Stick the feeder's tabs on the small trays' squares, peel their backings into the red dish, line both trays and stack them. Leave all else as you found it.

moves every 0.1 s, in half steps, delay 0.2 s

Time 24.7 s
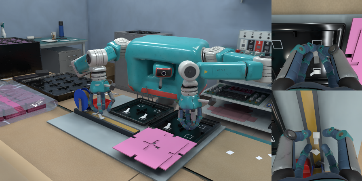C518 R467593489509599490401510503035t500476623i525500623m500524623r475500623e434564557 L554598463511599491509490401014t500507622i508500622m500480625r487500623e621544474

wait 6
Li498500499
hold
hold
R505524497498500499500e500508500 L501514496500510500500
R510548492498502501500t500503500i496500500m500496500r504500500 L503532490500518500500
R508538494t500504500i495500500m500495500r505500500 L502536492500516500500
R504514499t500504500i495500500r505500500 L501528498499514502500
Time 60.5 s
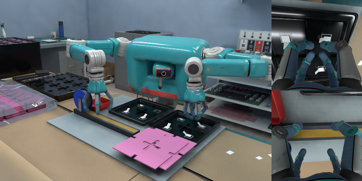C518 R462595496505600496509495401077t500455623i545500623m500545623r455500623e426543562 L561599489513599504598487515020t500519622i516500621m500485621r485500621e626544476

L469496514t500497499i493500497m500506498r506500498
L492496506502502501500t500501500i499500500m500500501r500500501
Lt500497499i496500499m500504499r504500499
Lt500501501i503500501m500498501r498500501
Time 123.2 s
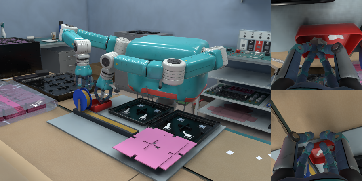C518 R437591546500600500597500476021t500482623i517500623m500517623r482500623e404529611 L459599535476595520501520402008t500511621i510500621m500490624r492500622e540554499

R562504480496446505500 L565496454494500492500e544486452
R580504474496430507500 L585500439491498489500t500502501i502500501
R589506471495420509500 L594500429489498487500m500499500
R592506469495418509500e526504414 L597498427489500487500
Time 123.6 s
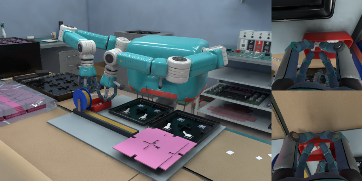C518 R444592544498600498600502499021t500482623i517500623m500517623r482500623e405530605 L467596529480596517502518402020t500517622i516500622m500483623r484500623e545551492

R591508471497418510500e535498412 L596498429490500485500
R591508471497418512500 L596498429490498485500
R591508471499418512500 L596500429489498487500
R591506471501420513500 L596500429489498487500
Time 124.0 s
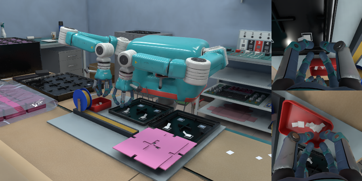C518 R464594537494600493582509557021t500482623i517500623m500517623r482500623e411531586 L489596513489599509505509401022t500518623i517500623m500483623r483500623e561549481

R589506471500420515500 L596498429489498487500
R587508472500422515500 L594498429487500486500
R577506476503432513500 L596498429487500486500e581482485
R557504483501450511500 L596500429489498487500e584478490
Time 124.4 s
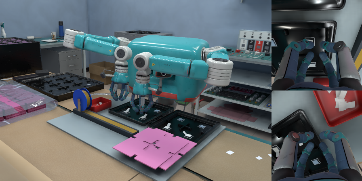C518 R483596530489599488532515594021t500482623i517500623m500517623r482500623e424532566 L510597497499600501507501400022t500518623i517500623m500482623r483500623e579547473

R534500489500470506500 L594498429489498487500e585482494
R513500497499488502500 L594498431489500487500
R502498501500496500500 L581498439491500489500
R499496502500500500500 L562498455492498492500
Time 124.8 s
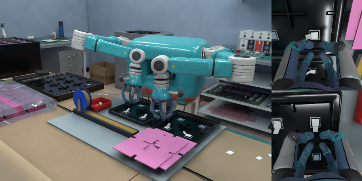C518 R496598526486598484492515599021t500482623i517500623m500517623r482500623e436532556 L532597480509599492507491401022t500518623i517500623m500482623r483500623e598543471

L537498473495498495500
L515498490
R501498502 L502498499499500498500
hold
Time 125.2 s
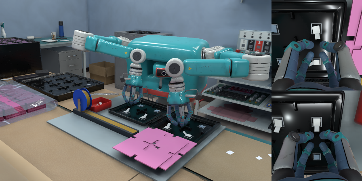C518 R496598526486598484491515598021t500482623i517500623m500517623r482500623e436532556 L546597470515598487508485401022t500518623i517500623m500482623r483500623e610542472

hold
hold
R495508495 L505508495499492502500
R489522489 L511520489499482502500
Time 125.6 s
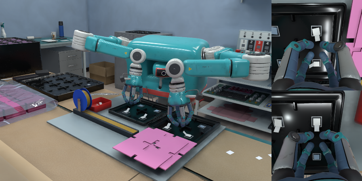C518 R496598526486598484491515598021t500482623i517500623m500517623r482500623e436532556 L546597470516598486507485401022t500518623i517500623m500482623r483500623e610542472

R487532486 L514532487500476500500
R491532489t500504500i496500500m500496500r503500500 L511534491500476500500t500496500i496500500m500504500r504500500
R495524495t500505500i495500500m500495500r504500500 L507524496500484500500t500495500r505500500
R499512498t500505500i495500500m500495500 L504512499t500495500i495500500m500505500
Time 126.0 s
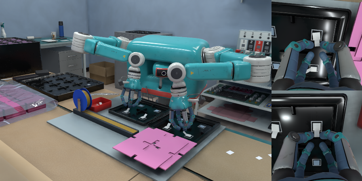C518 R494602524486598484491515599021t500482623i517500623m500517623r482500623e435535556 L548602467517598488519485403022t500518623i517500623m500482623r483500623e611544472

Rt500505500i495500500m500494500r504500500 Lt500495500i495500500m500505500r505500500
R499500502t500505500i495500500m500495500r504500500 Lt500495500i495500500m500505500r505500500
Rt500505500i494500499m500495500r504500500 Lt500499500i495500500m500505500r505500500
Rt500499500i494500499m500499500r505500500 Li499500500m500505500r505500500
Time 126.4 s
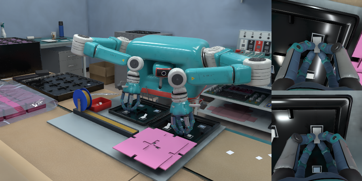C518 R494606523486598484491515598011t500488623i513500624m500512623r486500623e435538556 L549606467518598489526485405012t500513623i513500623m500487623r488500623e611546472

Rt500499499i498500499r505500500 Lm500505500r501500500
Rt500503498i497500498m500497498r501500499 Lt500497499i497500499m500502499r502500499
R500494500t500509496i491500495m500491495r506500496 L502494499t500493496i490500495m500507495r508500495
R497488497t500512495i485500492m500485492r511500493 L507486498t500489494i484500491m500512491r514500491
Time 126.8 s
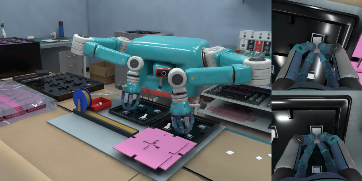C518 R494606523486598484491515598008t500488624i511500624m500510624r490500624e435537556 L549606467518598489525485404008t500512624i511500624m500491624r491500624e611546472

R492474492t500512494i482500490m500482490r515500491 L512472495t500489494m500514491r515500491
R489464489 L514464494t500492496i487500493m500512493
R486456492i486500492m500485491 L509456496t500495498i490500495m500509495r510500494
R485454496 L502452501
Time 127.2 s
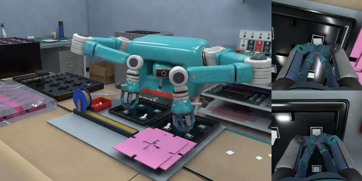C518 R493603522486598484491515598000t500493622i507500622m500507622r492500622e434536556 L550603466518598489525485404001t500508621i508500622m500494622r493500622e613545472

R490468499t500507496i488500493m500488493r510500494 L499468504r511500494
Rt500506497i491500495m500490495r508500496 L499488502r510500494
hold
hold
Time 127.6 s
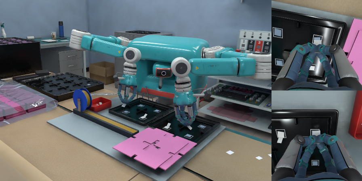C518 R490595520487598484491515598000t500493622i507500622m500506622r493500621e432532559 L551595466518598489525485404001t500508622i508500622m500493622r493500622e614541473

R485486508m500490494r508500495
R469474516499500498500
R443470528500500494500e447480558
R423472537500498494500 L496496505502502501500
